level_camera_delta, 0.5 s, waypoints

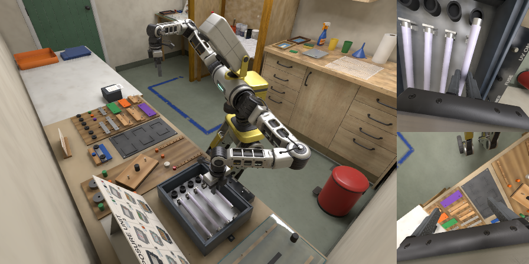R -220 545 1210, 0 100 0, 29 0 -96, 110. L 84 821 600, 0 100 0, 78 0 62, 14. Base. Camera 888, 1 64 77, 100 -1 0

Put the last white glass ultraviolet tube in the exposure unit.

R501500499 L516518480504500503493 B500500500
